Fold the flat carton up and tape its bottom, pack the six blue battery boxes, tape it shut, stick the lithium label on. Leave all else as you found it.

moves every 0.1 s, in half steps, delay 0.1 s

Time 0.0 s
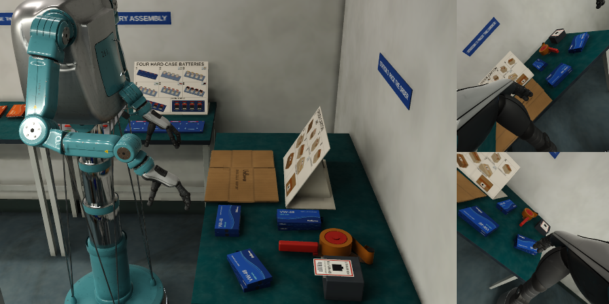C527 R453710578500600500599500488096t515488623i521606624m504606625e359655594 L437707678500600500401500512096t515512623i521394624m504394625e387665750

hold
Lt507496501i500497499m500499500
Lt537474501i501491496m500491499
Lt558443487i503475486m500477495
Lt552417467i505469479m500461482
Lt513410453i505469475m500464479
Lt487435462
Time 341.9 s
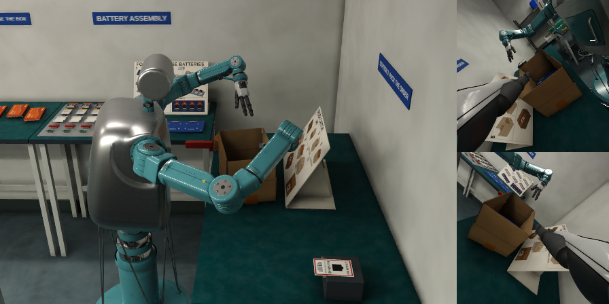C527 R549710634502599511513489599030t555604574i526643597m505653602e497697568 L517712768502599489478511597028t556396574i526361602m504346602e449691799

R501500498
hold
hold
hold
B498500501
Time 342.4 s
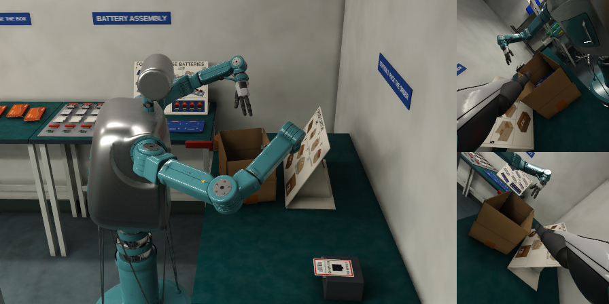C527 R549710633501599510513490599030t555604574i526643597m505653602e497697568 L517712768502599489479511597028t556396574i526361602m504346602e449691799

B490499505
B476496512
B463493519
L494496500 B458492522
B463494519
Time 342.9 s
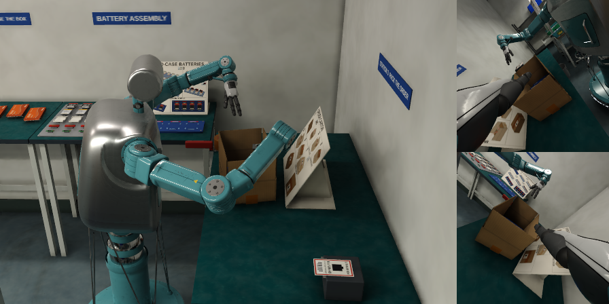C527 R537710636501599510508490599030t555604574i526643597m505653602e489697568 L498712769503599490474511596028t556396574i526361602m504346602e429691796

B477497512
L506504500500500500500
hold
hold
hold
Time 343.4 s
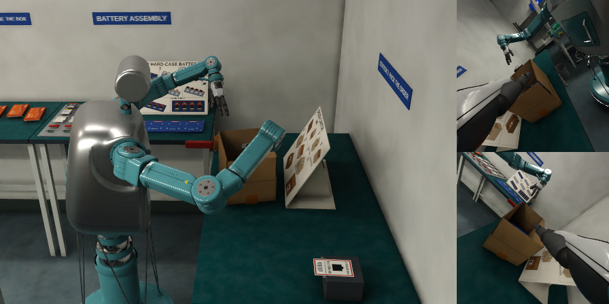C527 R533711637500599510506490599030t555604574i526643597m505653602e485697568 L491712770503599490472511595028t556396574i526361602m504346602e420691795

hold
hold
L500500500
hold
hold
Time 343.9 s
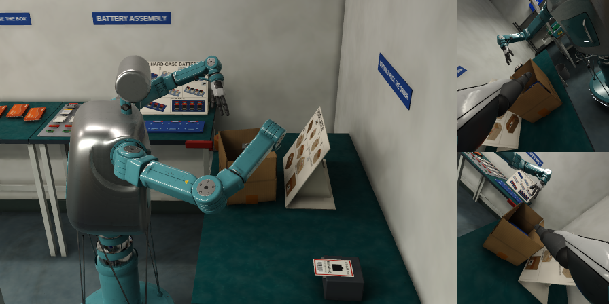C527 R532710637501599510506490599030t555604574i526643597m505653602e485697568 L491712770503599490472511595028t556396574i526361602m504346602e420691795

hold
R500538500 L516536502
R498576499 L533570504
R499594497 L540586502
R498582499 L535576503
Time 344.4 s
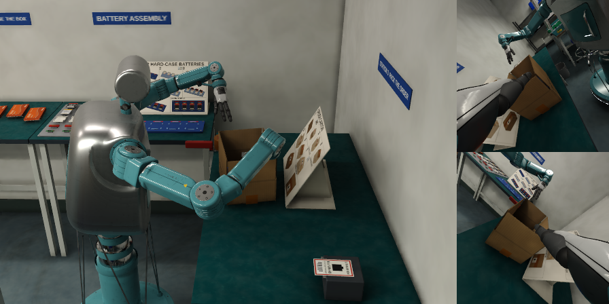C527 R532723637500599510506490599030t555604574i526643597m505653602e483703566 L496723770503599489472511595028t556396574i526361602m504346602e424695794

R498554499 L521550501
R500526500 L510524502
hold
L500502500
hold
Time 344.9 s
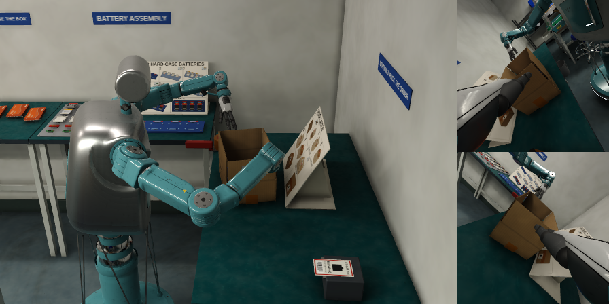C527 R532730637501599510506490599030t555604574i526643597m505653602e481706565 L499730771503599490472511595028t556396574i526361602m504346602e426698793

hold
hold
R495456507491504501500 L513480499504514500500
R491418518485506501500 L525462497508528501500
R491424541485504501500e533452538 L532452495510534502500
R491458567491502501500e534468551 L530454494510534502500
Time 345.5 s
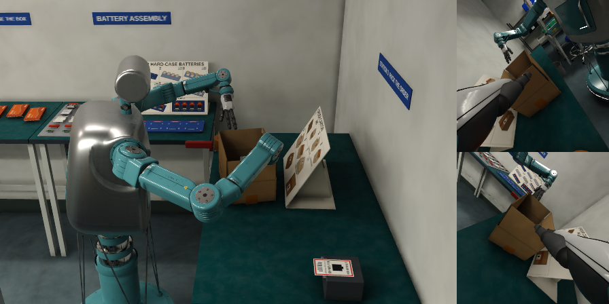C527 R531720639501600504508496600030t555604574i526643597m505653602e486699570 L502725770502600493484507598028t556396574i526361602m504346602e436694787

R494484590496502500500e532484561 L527454491510536502500
R495498603e531494570 L524460481510532502500
R495504609e529496575 L516474453506520500500
R496510606 L508490424
R501526588 L499500408e493514508
